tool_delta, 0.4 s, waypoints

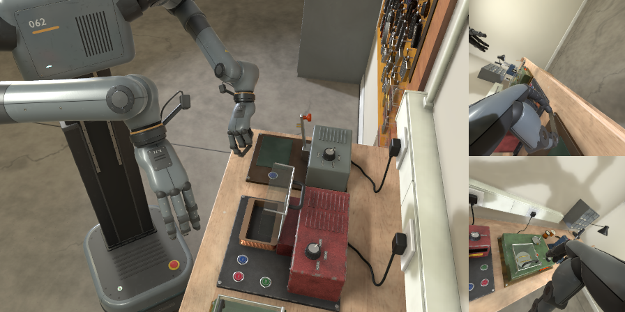R -114 654 517, 0 100 -1, 45 -1 -89, 96, tips 17 -13 122, 29 106 123, 6 107 125, -18 107 121. L 22 926 953, 28 94 -18, 38 6 92, 24, tips 16 -18 123, 26 -73 125, 6 -44 65, -13 -42 58. Camera 1008, -1 71 70, 100 1 0

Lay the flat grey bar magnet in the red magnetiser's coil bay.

R500500500 L475408513493498480485t502488498i499513497m500499499r500499499
